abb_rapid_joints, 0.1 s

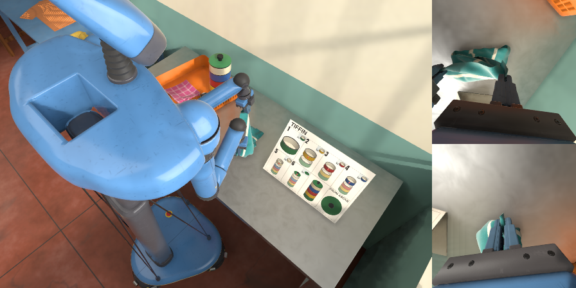R joints -18 1 103 -1 -101 -12, 440 -103 57, 7 0 -100, -50 87 -3, 10. L joints -25 31 82 -1 -101 -57, 604 -19 178, 21 -7 -98, 97 16 20, 3. Torso joints 752. Base. Camera -238 -600 1298, 42 40 -81, 69 -73 -1
T_ROB_R: MoveAbsJ [-17.9,1.4,103.5,-1.0,-101.2,-12.1], vmax, fine, tool0;
T_ROB_R: g_MoveTo 9.5;
T_ROB_L: MoveAbsJ [-24.6,30.9,82.4,-1.2,-100.6,-56.9], vmax, fine, tool0;
T_ROB_L: g_MoveTo 2.9;
Set_torso [751.9];
Set_base [0.0,0.0,0.0];

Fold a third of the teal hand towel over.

T_ROB_R: MoveAbsJ [-16.7,3.2,107.2,-1.9,-103.6,-18.5], vmax, fine, tool0;
T_ROB_R: g_MoveTo 4.4;
T_ROB_L: MoveAbsJ [-23.2,32.2,85.0,-2.2,-102.5,-59.3], vmax, fine, tool0;
T_ROB_L: g_MoveTo 5.5;
Set_base [0.0,-0.2,0.0];
